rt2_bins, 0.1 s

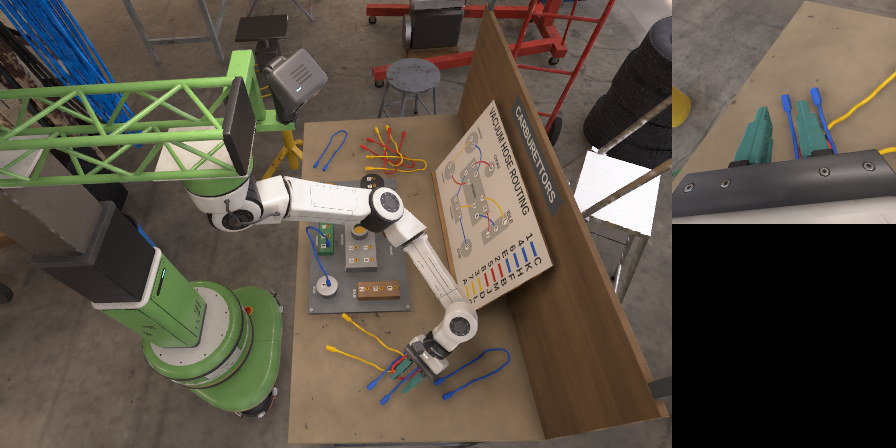R 691 -295 78, -62 -47 -63, -61 80 0, 30. Base. Camera 592 -495 1125, -5 55 -84, 100 0 -7

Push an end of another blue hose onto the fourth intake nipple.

0 127 127 127 128 128 128 173 128 128 128
